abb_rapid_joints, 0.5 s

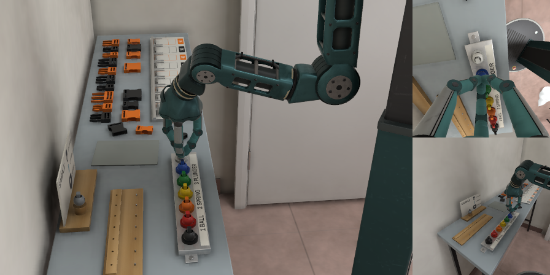R joints -29 -11 116 -25 -73 -141, 354 101 66, 0 0 -100, -99 17 0, 0, tips 0 -7 153, 6 4 153, -7 4 153. Torso joints 769. Base. Camera -186 1033 738, 39 -77 -51, -89 -46 0
MoveAbsJ [-28.9,-10.7,115.9,-24.8,-73.2,-141.1], vmax, fine, tool0;
g_MoveTo 0.0;
Set_thumb [0.0,-6.8,153.0];
Set_index [6.1,3.5,153.3];
Set_middle [-6.5,3.8,152.8];
Set_torso [769.2];
Set_base [0.0,0.0,0.0];

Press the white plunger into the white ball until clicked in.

MoveAbsJ [-19.8,-10.0,114.6,-19.8,-69.4,-149.4], vmax, fine, tool0;
Set_thumb [0.0,-1.8,150.3];
Set_index [-1.0,-0.5,149.6];
Set_middle [-1.5,0.7,149.8];
Set_base [-0.3,0.0,0.0];
